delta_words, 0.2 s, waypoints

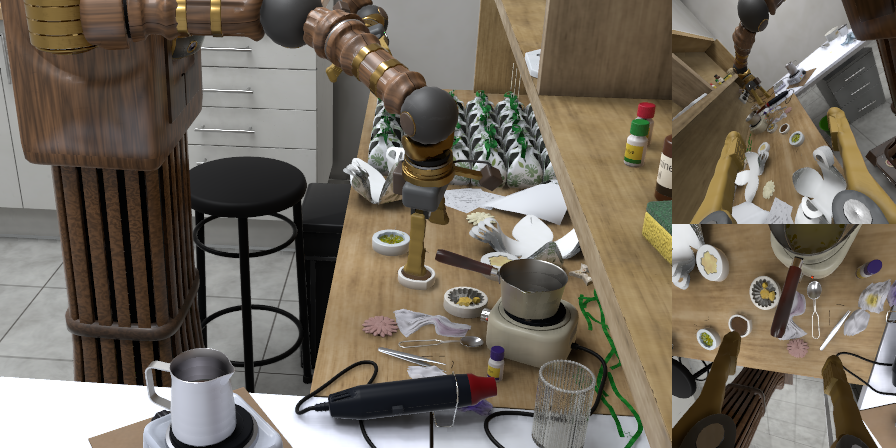R 133 552 1082, 6 97 24, -36 24 -90, 100. L 48 445 1613, -14 16 -98, -90 38 19, 100. Camera 704, 0 44 90, 100 -1 0

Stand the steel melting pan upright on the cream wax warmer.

R left 60 up 30 near 20 tipnear 3 tipright 7 L right 1 down 1 near 1 tipaway 0
